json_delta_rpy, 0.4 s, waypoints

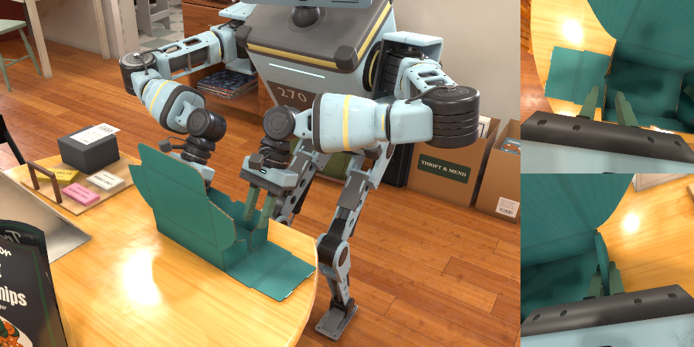R 583 -61 36, 58 -3 -82, -6 -100 0, 9. L 549 152 82, 42 -3 -91, -7 -100 0, 30. Base. Camera 1184 651 690, -68 -52 -52, -61 80 0

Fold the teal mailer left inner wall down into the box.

{"right": {"position": {"x": 0.0, "y": 0.0, "z": -6.0}, "rotation": {"roll": 0.1, "pitch": 0.3, "yaw": 0.0}, "grip": 0.04}, "left": {"position": {"x": -1.8, "y": 44.3, "z": 22.6}, "rotation": {"roll": -1.0, "pitch": -3.8, "yaw": -14.3}, "grip": 0.19}, "base": {"forward": 0.1, "left": 0.0, "turn_left": 0.0}}
